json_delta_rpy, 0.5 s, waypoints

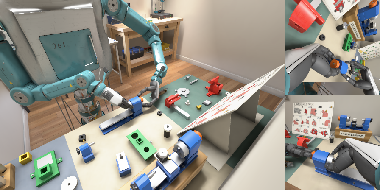R 354 126 80, 1 64 -76, 100 -2 0, 19, tips 16 23 124, 16 69 125, 6 45 63. L 353 203 71, -3 -100 1, -62 3 78, 34, tips 16 -23 124, 23 -72 125, 6 -72 125. Base. Camera 790 -99 503, -65 46 -61, 60 80 -3

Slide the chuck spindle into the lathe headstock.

{"right": {"position": {"x": -0.4, "y": -1.0, "z": -3.9}, "rotation": {"roll": -0.4, "pitch": 0.2, "yaw": 0.1}, "grip": 0.04, "thumb": {"thumb_x": 0.6, "thumb_y": 30.0, "thumb_z": -10.0}, "index": {"index_x": 4.3, "index_y": -30.0, "index_z": -12.1}, "middle": {"middle_x": 0.0, "middle_y": 0.0, "middle_z": -0.1}}, "left": {"position": {"x": 1.1, "y": 3.3, "z": -1.2}, "rotation": {"roll": 2.7, "pitch": 62.9, "yaw": 2.0}, "grip": 0.37, "thumb": {"thumb_x": -0.1, "thumb_y": 1.6, "thumb_z": 0.0}, "index": {"index_x": -0.1, "index_y": -1.0, "index_z": 0.0}, "middle": {"middle_x": 0.0, "middle_y": -0.3, "middle_z": 0.0}}}
